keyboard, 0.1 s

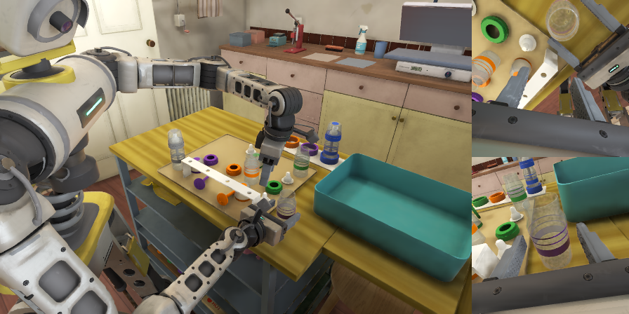R 119 547 600, 67 19 72, 73 0 -68, 72. L 74 446 631, -15 99 6, -32 1 -95, 60. Base. Camera 603, -1 53 85, 100 2 0

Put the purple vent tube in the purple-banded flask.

R> d4 f1 w5 x16 L> a8 f2 w3 e4 j1
